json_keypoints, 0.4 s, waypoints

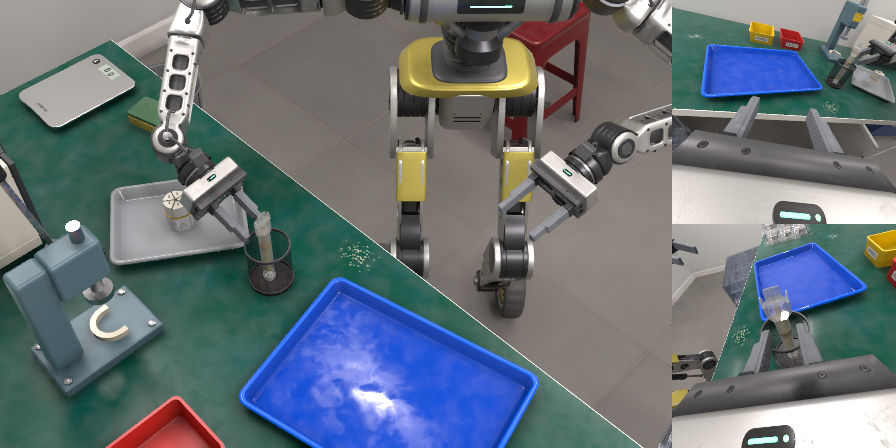R 434 -419 872, 56 71 -42, 78 -62 0, 34. L 444 40 905, 54 -77 -34, -82 -57 0, 66. Camera 1368 -216 1936, -66 -4 -75, -3 100 -3
{"right": {"points": [366.5, -503.9, 922.4, 413.1, -401.9, 871.9, 455.5, -435.6, 871.8]}, "left": {"points": [378.7, 132.7, 945.6, 408.2, 15.6, 904.7, 478.9, 65.2, 904.7]}}

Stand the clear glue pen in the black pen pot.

{"right": {"points": [332.6, -547.3, 967.1, 379.0, -445.3, 916.5, 421.4, -479.0, 916.4]}, "left": {"points": [378.6, 132.8, 945.9, 408.2, 15.7, 905.0, 478.8, 65.3, 904.9]}}
